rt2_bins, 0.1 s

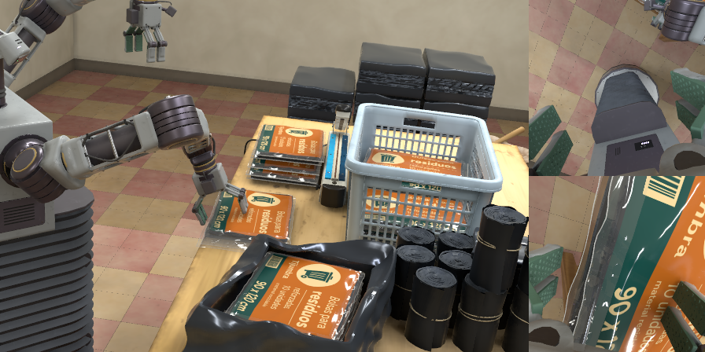R 567 -266 812, 31 -27 -91, 68 -61 41, 112. L 428 -35 1224, 0 0 -100, 0 -100 0, 112. Camera -542 -1803 1713, 58 72 -38, 80 -60 8

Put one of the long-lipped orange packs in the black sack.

0 128 128 126 128 128 128 0 128 128 128 128 128 128 0
